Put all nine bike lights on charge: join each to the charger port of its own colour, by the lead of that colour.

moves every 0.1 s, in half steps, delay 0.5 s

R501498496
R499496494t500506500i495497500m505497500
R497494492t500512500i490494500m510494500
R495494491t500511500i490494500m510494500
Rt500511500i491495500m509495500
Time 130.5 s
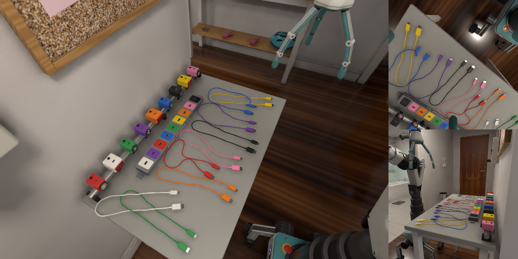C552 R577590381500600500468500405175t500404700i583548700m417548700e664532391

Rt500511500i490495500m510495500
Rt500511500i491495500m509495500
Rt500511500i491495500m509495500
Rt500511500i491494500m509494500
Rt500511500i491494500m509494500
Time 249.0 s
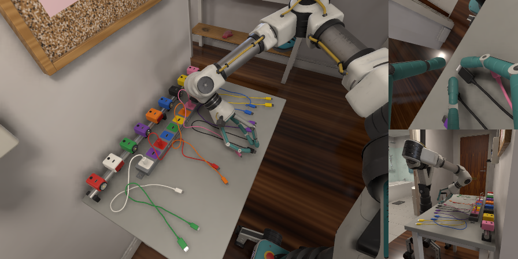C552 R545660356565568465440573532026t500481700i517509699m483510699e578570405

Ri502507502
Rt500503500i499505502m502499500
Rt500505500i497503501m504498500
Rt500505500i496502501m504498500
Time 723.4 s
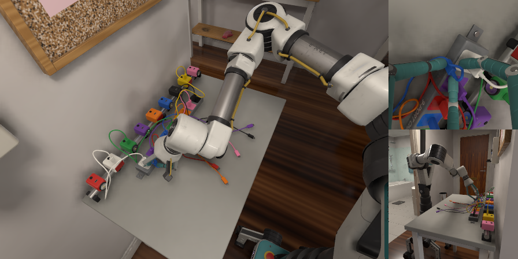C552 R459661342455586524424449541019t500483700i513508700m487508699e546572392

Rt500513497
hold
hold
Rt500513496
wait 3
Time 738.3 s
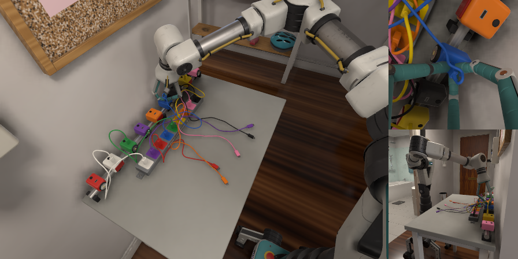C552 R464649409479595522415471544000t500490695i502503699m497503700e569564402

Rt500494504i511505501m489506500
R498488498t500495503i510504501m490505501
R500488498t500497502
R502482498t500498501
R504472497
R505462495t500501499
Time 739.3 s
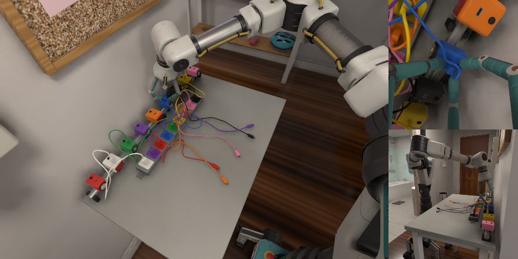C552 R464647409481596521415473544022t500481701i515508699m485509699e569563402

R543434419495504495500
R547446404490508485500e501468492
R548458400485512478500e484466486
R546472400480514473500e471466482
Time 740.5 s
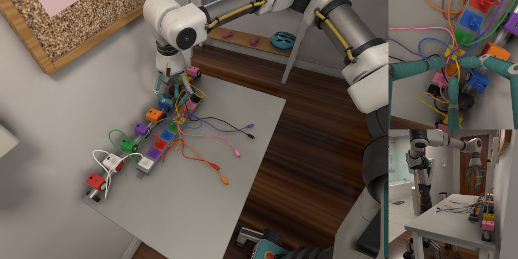C552 R481626380500600509417495556026t500480700i517509699m483510699e569549398

R549520408472516476500e488518502
R550526410472516476500
R548532410470516476500
R548540414470516476500
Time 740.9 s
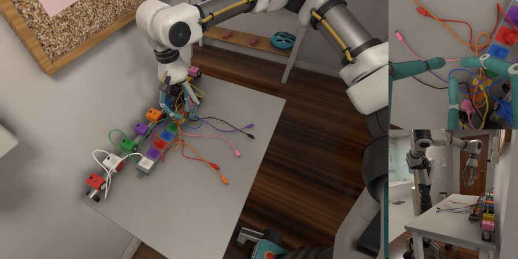C552 R490626363517598493424517562026t500480700i517509699m483510699e564548397

R546546416471516478500
R547556422471516478500
R544564429471516480500e502558514
R540570444471516482500e508558515
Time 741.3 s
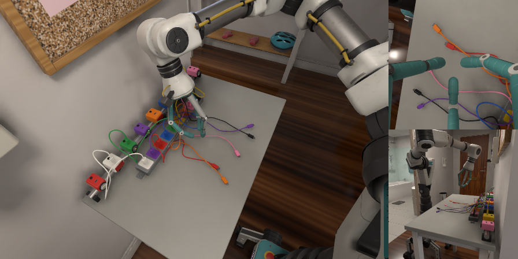C552 R499629346530592476434538565026t500480700i517509699m483510699e562550396

R534570457476514485500
R526564470482510488500
R519554481489506494500
R511534490
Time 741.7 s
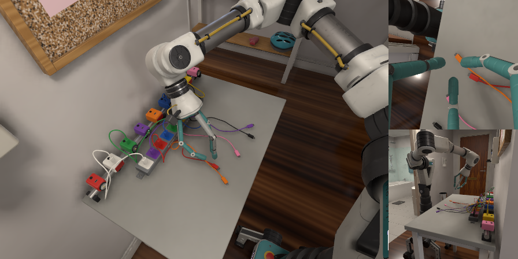C552 R509638329540580456448559562026t500480700i517509699m483510699e561560399

hold
hold
R502498498500500500500
hold
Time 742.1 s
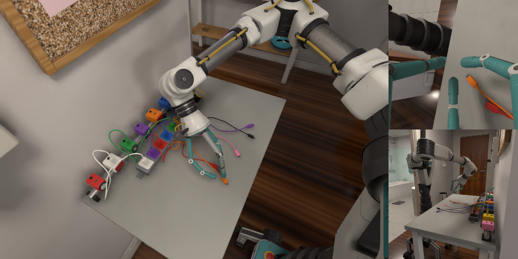C552 R514647322543570443458571557026t500480700i517509699m483510699e562567400

hold
R503504504t500502499i498499499m502498499
R508512511500502500500t500507498i492496498m508495498
R513522520500504500500t500502500i499499500m502499500
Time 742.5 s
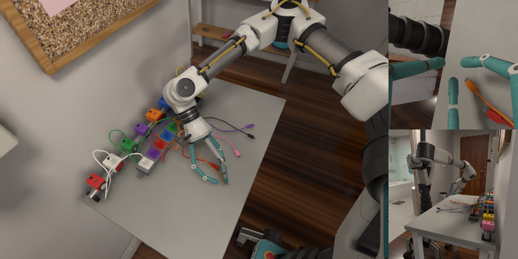C552 R515652321543569441459573555026t500480700i517509699m483510699e562570401

R516530526500506500500t500504499i495497499m506497499
R516538524500506500500t500498501i503502501m497502501
R513546520502506500500t500498501i503502501
R510546513502506500500e511518504
R505542507502506500500e507516503
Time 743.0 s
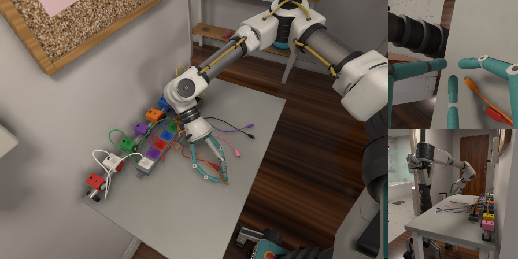C552 R516653322543568441460573555016t500485698i512507698m488507698e563571401

R502530502500506500500e507512503
R502520500
R502510498
hold
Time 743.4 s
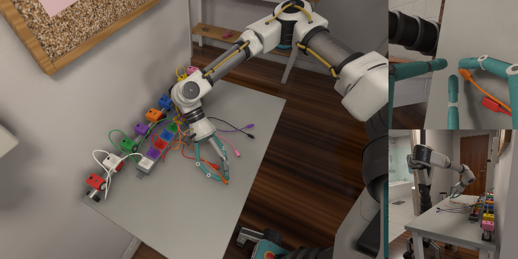C552 R518660327541568439462573557020t500483699i514508699m486508699e567574403

hold
Rt500503500i499500501m501500501
Rt500505500i497499501m503499501
Rt500505500i496499501m504499501
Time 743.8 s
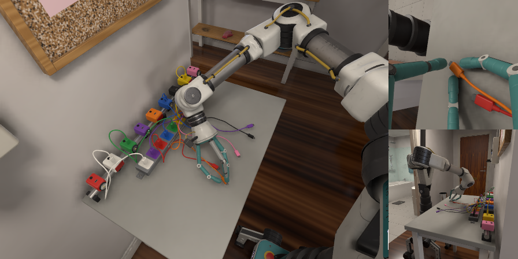C552 R519666328539568438464573558021t500483699i515508699m485508699e567576403

R501500496t500505500i495499500m505499500
Rt500505500i495499500m505498500
Rt500505500i499501500m501501500
Rt500505500
Rt500501500i497500499m504500499
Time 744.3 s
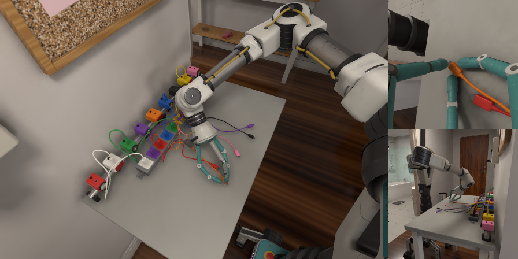C552 R519666328539568438464573558016t500486699i514506699m487506699e567576403

Rt500503498i491497497m509497497
Rt500507497i486494495m515494495
Rt500510496i482492493m518492493
Rm518492493
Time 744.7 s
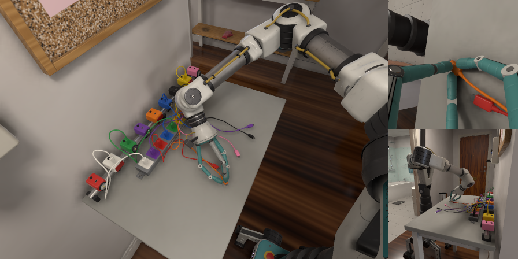C552 R519666327539568438464573558008t500493699i511505700m489504700e567577403

Rt500506497i482493493
Rm518493493
R500500498
Rm519493493
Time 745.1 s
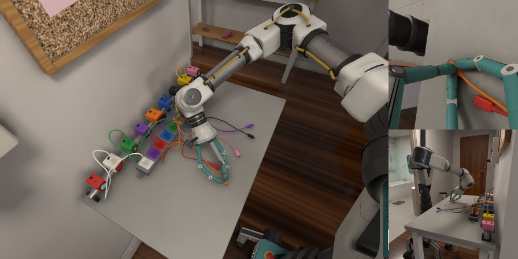C552 R519666327539568438464573558003t500498698i511503699m490503700e567577403

Ri481493493
Ri481494493m519494493
hold
hold
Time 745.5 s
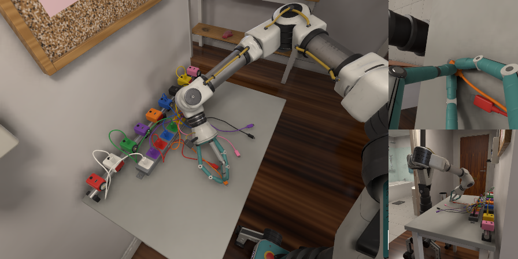C552 R519666327539568438464573558002t500499697i511503699m490503699e567577403

hold
R502500498
hold
R500502498
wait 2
R499488496502500502500t500506498i481496493m520496493
R497474494504500501500
R491460491511498506500
R484452486518494512500t500504499
R473452482525490517500
R467454479531488520500m520495492
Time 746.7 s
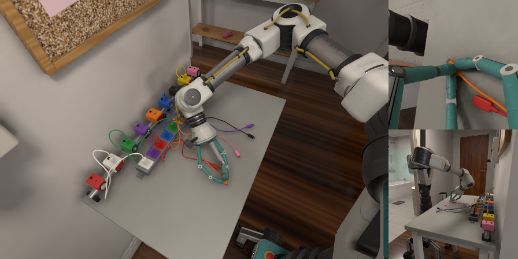C552 R518666328539568438464573558003t500498697i510502699m490502699e567577403

R461460479534486523500e465440479
R458464478536486525500
R455470480534486527500
R453474481534486527500
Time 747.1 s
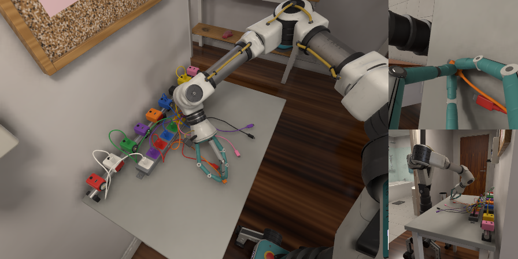C552 R517662327537572442461569561002t500499697i510503699m490503700e567573403

R451478485535484529500i480496492
R452482487535484529500
R452484489533484532500
R452488491531486532500e469458468
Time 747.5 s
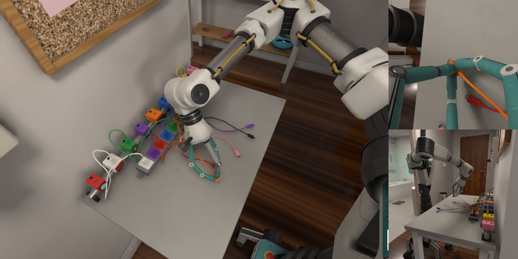C552 R510656325531586460448551569002t500499697i510503699m490503700e562563399

R453492495531486532500e471462470
R453496499531486532500t500503499e472472472
R454498503531486534500
R452502505529486534500m521496492
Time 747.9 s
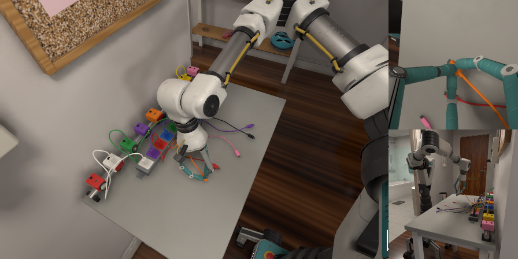C552 R501653324518596481435526571002t500499697i510504699m490503700e555554394

R451504511529486534500t500505497i485493494m517493493
R449508513527484534500
R449514522525486535500t500505498
R446518530525486533500e486526500
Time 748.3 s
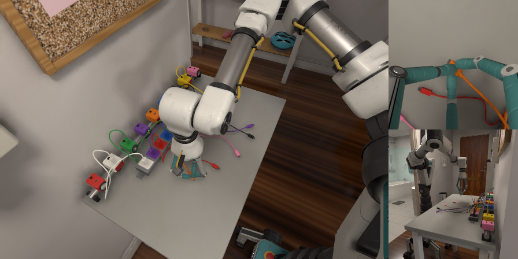C552 R491652325500600500426500568002t500499697i510504699m490503700e549547388

R445524538523486533500
R447528540523486533500
R460526532521486533500e504580528
R475518522521488533500e511592535
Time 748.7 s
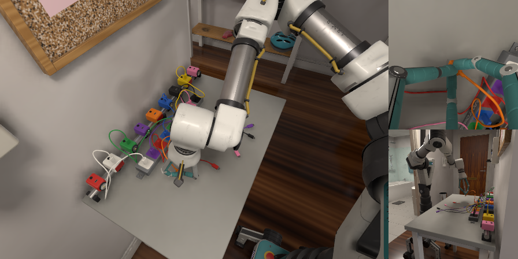C552 R481652327480597516424474559000t500501696i508500698m491503699e544547385

R488512512516490530500e512590529
R495504505514492524500t500501500i489500497m511495495e513570522
R498502500508494515500t500495502i495504500m505498498
Rt500496502
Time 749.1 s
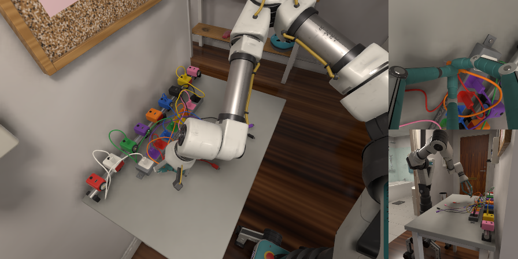C552 R470656334460588526426452548000t500501696i508499698m492503699e542552385

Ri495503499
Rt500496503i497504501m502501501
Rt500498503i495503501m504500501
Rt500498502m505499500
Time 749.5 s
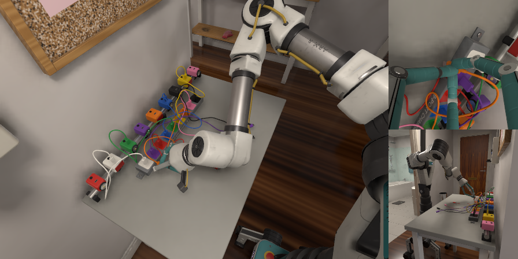C552 R466658338444577531433436538000t500501696i509499698m492503699e543566390

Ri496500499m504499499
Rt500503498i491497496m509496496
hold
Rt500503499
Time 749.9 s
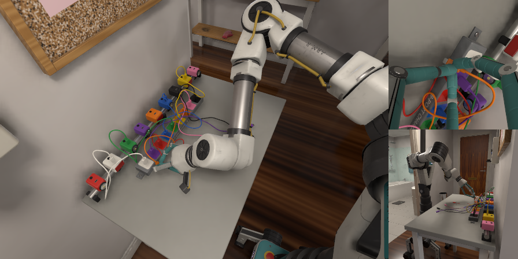C552 R466658338441574532435433536001t500498699i510502700m491504700e544568390

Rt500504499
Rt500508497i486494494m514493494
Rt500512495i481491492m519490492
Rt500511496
